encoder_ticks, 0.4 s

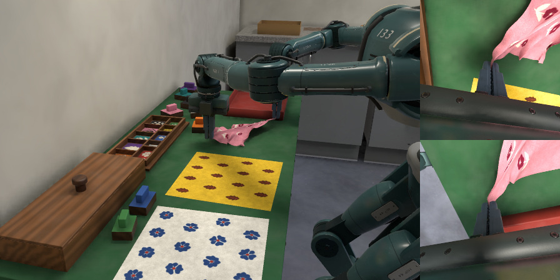R joints 73 66 -84 123 -101 86 -33, 369 -262 39, 0 0 -100, 100 0 0, 2. L joints 83 -2 -91 52 86 -85 -36, 546 -34 38, -1 0 -100, -100 0 1, 2. Torso joints 317. Base. Camera 279 1020 490, 22 -89 -40, -97 -24 0
2878,2796,1094,3446,899,3022,1672,2,2992,2023,1011,2636,3021,1081,1640,2,317,0,0,2048

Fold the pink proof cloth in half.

2877,2803,1094,3451,900,3022,1669,0,2992,2025,1011,2634,3020,1080,1636,2,317,0,0,2048
